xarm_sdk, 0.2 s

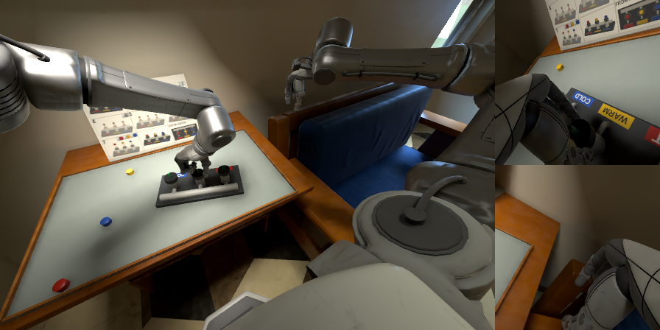R 569 -483 228, 0 0 -100, 97 -26 0, 29, tips 14 20 134, 17 82 135, 7 47 80, -11 43 71. L 549 -82 83, 0 0 -100, -71 -70 0, 22, tips 14 -23 134, 17 -76 135, 7 -47 75, -11 -44 68. Base. Camera 126 -44 503, 62 -35 -70, -49 -87 0
right.set_servo_cartesian([569.0, -482.8, 228.0, 179.9, -0.1, 74.8])
right.set_gripper_position(234)
right.move_thumb(13.5, 19.6, 133.7)
right.move_index(16.6, 81.9, 135.1)
right.move_middle(7.2, 46.7, 79.7)
right.move_ring(-10.6, 43.4, 71.2)
left.set_servo_cartesian([548.6, -82.3, 82.8, -180.0, 0.1, -45.5])
left.set_gripper_position(182)
left.move_thumb(14.1, -23.1, 133.9)
left.move_index(16.7, -75.5, 134.7)
left.move_middle(7.2, -47.3, 75.2)
left.move_ring(-10.6, -43.6, 67.5)
base.move(0.0, 0.0, 0.0)

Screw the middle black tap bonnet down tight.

right.set_servo_cartesian([568.9, -482.7, 228.1, 179.8, 0.0, 74.8])
right.move_thumb(13.7, 18.8, 133.9)
right.move_index(16.7, 82.0, 135.1)
right.move_middle(7.2, 46.7, 79.8)
right.move_ring(-10.6, 43.7, 70.6)
left.set_servo_cartesian([549.2, -81.9, 82.9, -180.0, 0.2, -70.0])
left.set_gripper_position(59)
left.move_thumb(15.1, -41.4, 130.1)
left.move_index(18.4, -59.3, 131.0)
left.move_middle(7.2, -47.3, 72.2)
left.move_ring(-10.6, -43.6, 64.5)
base.move(0.0, 0.1, 0.0)
